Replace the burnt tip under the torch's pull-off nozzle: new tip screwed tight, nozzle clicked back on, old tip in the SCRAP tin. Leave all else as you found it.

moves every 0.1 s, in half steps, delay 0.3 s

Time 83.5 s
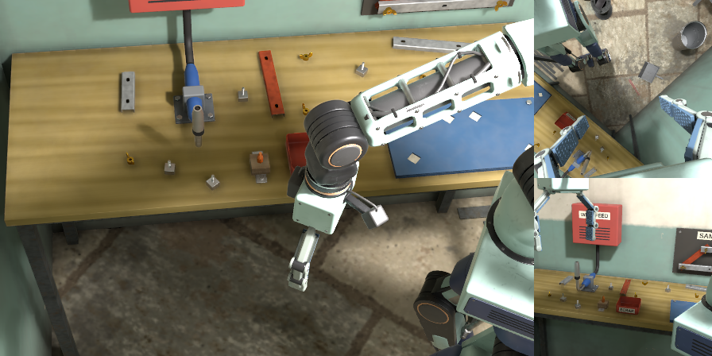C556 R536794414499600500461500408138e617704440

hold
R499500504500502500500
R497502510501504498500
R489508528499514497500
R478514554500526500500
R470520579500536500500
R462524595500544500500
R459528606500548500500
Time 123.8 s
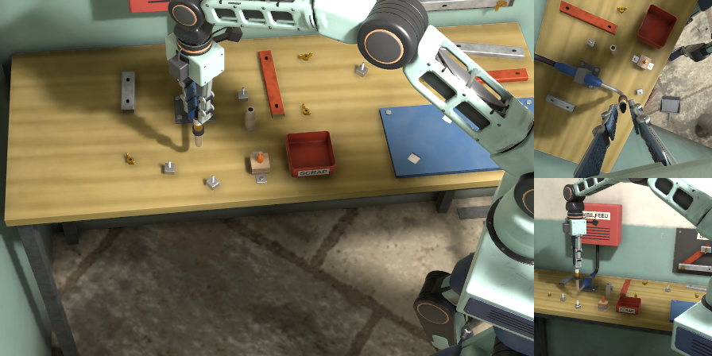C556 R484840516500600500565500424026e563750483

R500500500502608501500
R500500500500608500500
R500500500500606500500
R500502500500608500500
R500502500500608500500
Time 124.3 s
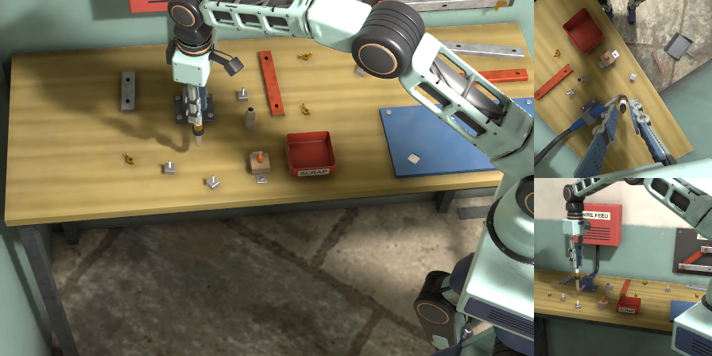C556 R484841516500600500468500405026e561750478

R500500500501608498500
R500500500501608498500
R500502500500608500500
R500500500502608501500
R500500500503608499500
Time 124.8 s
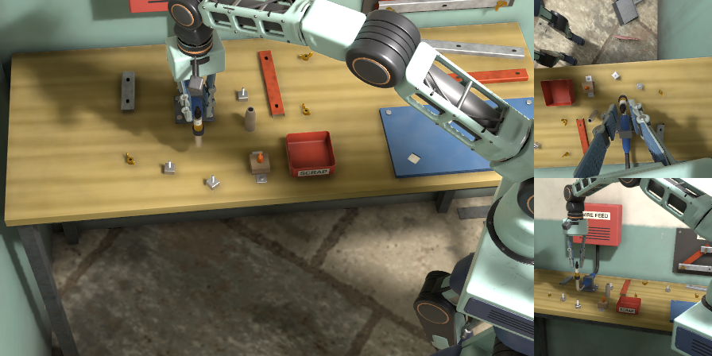C556 R484841516500600500402500478026e558751474

R500500500500606500500
R500500500500606500500
R502500501500608500500
R498502499500604500500
R500502500500586500500
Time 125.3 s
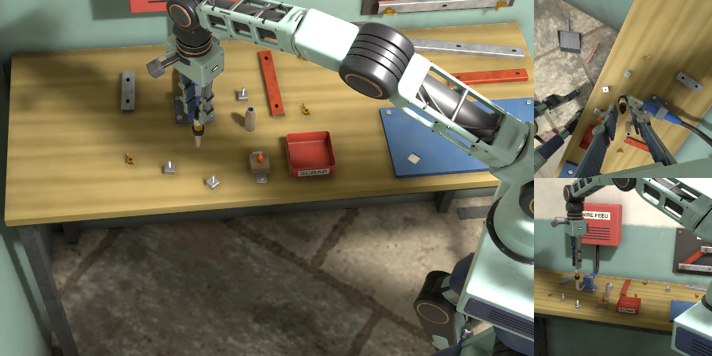C556 R484841516500600500430500572026e556752469

R500500500500558500474
R500498500500508500500
R500500500500462500500
R500500500500426500500
R500500500500404500500e504496506
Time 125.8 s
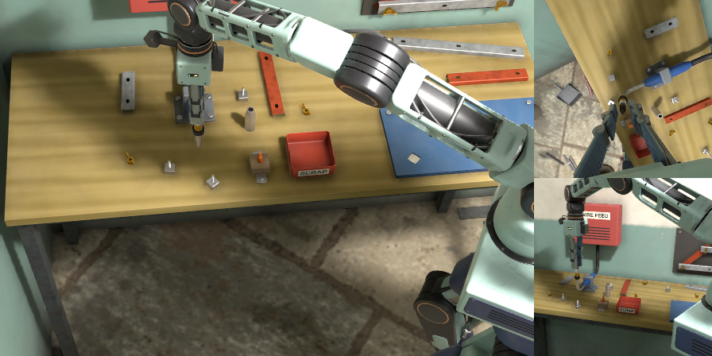C556 R484841516500600499507501600025e554754466

R500500500500394500500
R500500500500392500500
R499500502500392500500
R499500502499392502500
R499500502497392501500
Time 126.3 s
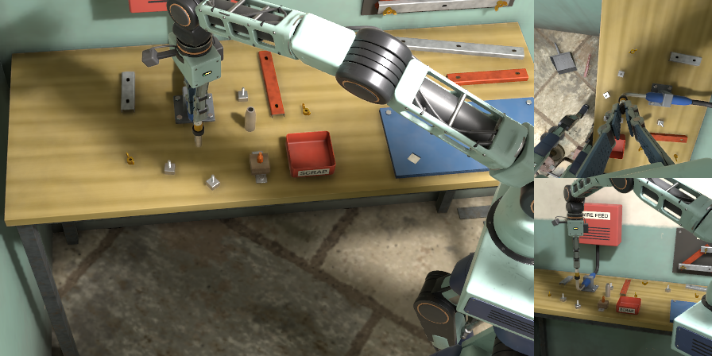C556 R484841516500600500442500581011e555753468

R499500502498392499500
R499500502499392502500
R499500502499392502500
R499500502500392500500
R499500502497394501500
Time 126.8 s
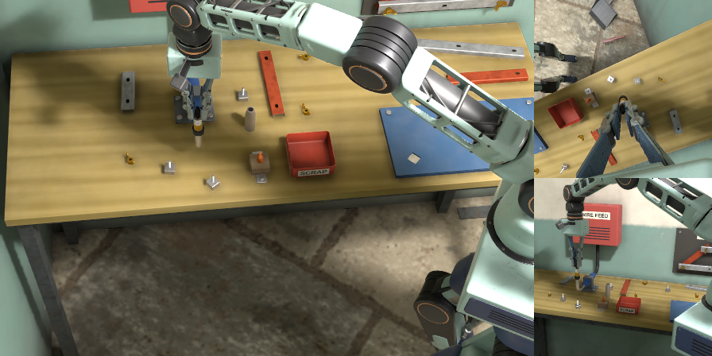C556 R484841515500600500400500492011e558751473

R499500502497392501500
R497498501498394499500
R497498501498394499500
R498498499497392501500
R498498499497392501500
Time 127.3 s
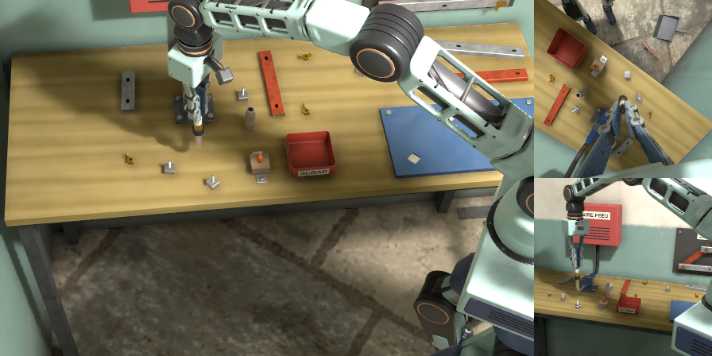C556 R484841516500600500456500410011e560750478

R498498499497392501500
R498496499497394501500
R498496499497392501500
R500500500497394501500
R500500500500392500500
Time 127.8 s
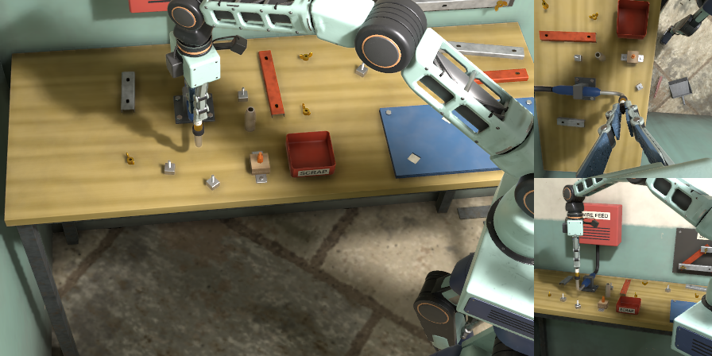C556 R484841516500600501553500415011e562750482

R500500500500392500500
R501500498499396502500
R502500501499416502500
R500498500500438500500
R501500498498468499500
